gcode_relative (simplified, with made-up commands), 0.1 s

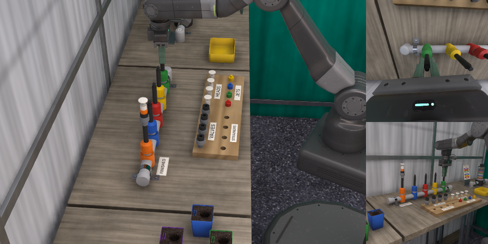R 685 145 148, 0 0 -100, -53 85 0, 14. Base. Camera -189 1369 1063, 43 -66 -62, -85 -53 -1

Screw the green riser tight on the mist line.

G91 G1 X0.0 Y0.0 Z0.0 A0.0 B0.0 C0.0 S28.7
